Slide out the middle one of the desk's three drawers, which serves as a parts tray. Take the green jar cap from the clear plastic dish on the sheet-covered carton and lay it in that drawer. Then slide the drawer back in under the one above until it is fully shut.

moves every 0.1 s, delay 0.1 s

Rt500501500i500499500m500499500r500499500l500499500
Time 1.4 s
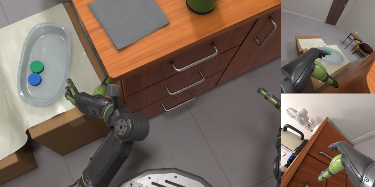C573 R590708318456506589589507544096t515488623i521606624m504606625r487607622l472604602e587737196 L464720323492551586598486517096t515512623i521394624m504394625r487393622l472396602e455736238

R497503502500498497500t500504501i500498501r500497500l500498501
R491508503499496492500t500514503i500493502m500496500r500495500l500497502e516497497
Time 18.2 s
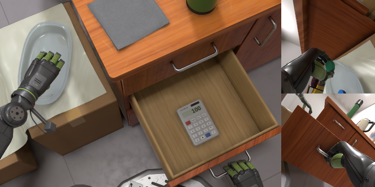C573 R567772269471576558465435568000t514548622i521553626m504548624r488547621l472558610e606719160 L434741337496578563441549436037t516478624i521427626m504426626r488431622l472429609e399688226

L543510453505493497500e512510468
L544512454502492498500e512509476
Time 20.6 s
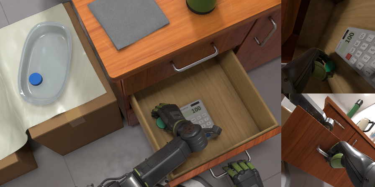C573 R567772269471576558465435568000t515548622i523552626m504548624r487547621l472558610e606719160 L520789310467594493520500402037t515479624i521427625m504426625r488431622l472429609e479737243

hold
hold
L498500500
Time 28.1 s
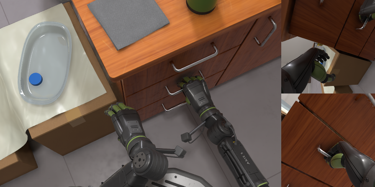C573 R533773339472577558466436569000t514547622i522551625m504547623r488543620l473556609e587731230 L484739295456589511509517402057t515489624i521417625m504417625r488417622l472415609e453735226

R500500500500500500500
hold
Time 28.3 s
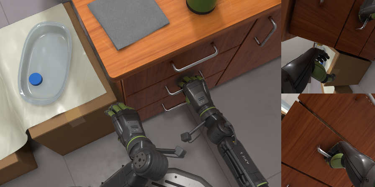C573 R533773339472576558466436568000t514547622i522551625m504546623r488543620l473556609e586731231 L484739295456589511509517402057t515489624i521417625m504417625r488417622l472415609e453735226

hold
hold
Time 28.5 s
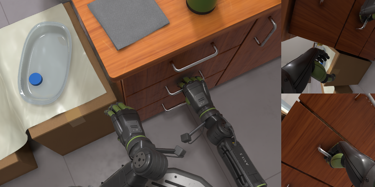C573 R533774339472576558466435568000t514549622i522552626m504548623r488543620l473556609e585731229 L484739296456589511510517402057t515489624i521417625m504417625r488417622l472415609e453735226

hold
R500498502
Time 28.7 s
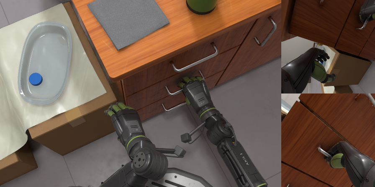C573 R533774339472576558466435569000t514549622i522552626m504548623r488543620l473556609e586731230 L484739295456589511510517402057t515489624i521417625m504417625r488417622l472415609e453735226

R500500500500500500500
hold
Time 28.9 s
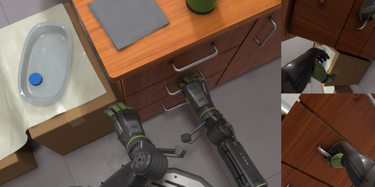C573 R533774339472576558466435569000t514549622i522552626m504548623r488543620l473556609e586731230 L484739295456589511509517402057t515489624i521417625m504417625r488417622l472415609e453735226

hold
hold
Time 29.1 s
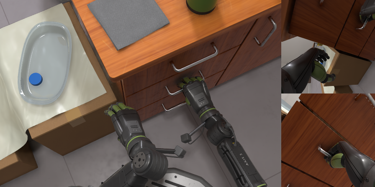C573 R533774339472576558466435568000t514549622i522552626m504548623r488543620l473556609e585732229 L484739295456589511509517402057t515489624i521417625m504417625r488417622l472415609e453735226

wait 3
Rt504524485i498483491
Ri498484492m500495498
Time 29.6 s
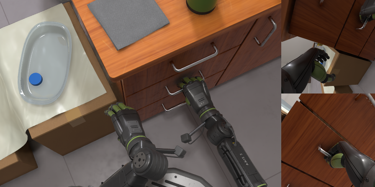C573 R533774339472576558466435568000t514549622i522552626m504548624r488543620l473556609e586731229 L484739295456589511509517402057t515489624i521417625m504417625r488417622l472415609e453735226

Rt504522486i499485493m500496498r500501500
Rt503510492i503491496m499502500r499507501l500503500
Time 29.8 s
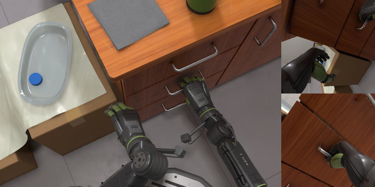C573 R533774339472576558466435568000t513549621i519554626m503548624r488543620l473556609e586731229 L484739295456589511509517402057t515489624i521417625m504417625r488417622l472415609e453735226

R501500500t501491500i504503500m499509502r498513502l500505501
Rt499478503i499514503m498512503r499519503l500508501
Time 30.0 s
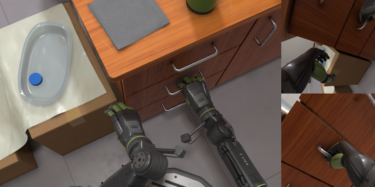C573 R533774339472576558466435568000t515550619i524551625m503548623r488546620l473557609e586731229 L484739295456589511509517402057t515489624i521417625m504417625r488417622l472415609e453735226

Rt498478504i500513503m499514503r500513501
Rt498484503i501508501m499515503r501508500l500504500
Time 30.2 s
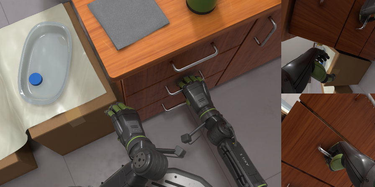C573 R533774338472576558466436569000t514539621i523558626m503551623r487557622l473562609e586731229 L484739295456589511509517402057t515489624i521417625m504417625r488417622l472415609e453735226

Rt499495501i500506500m500515503
Rt501500500i499505499m500516503r500504500
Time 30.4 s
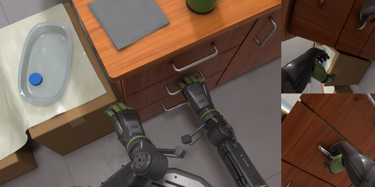C573 R533775338472577558466436569013t513529623i524560626m503554623r488560621l473564609e586732229 L484739295456589511509517402057t515489624i521417625m504417625r488417622l472415609e453735226

R498495503t501494501i497511499m501524503r500507500l500508500
R498491503i497512499m502526503r500509500
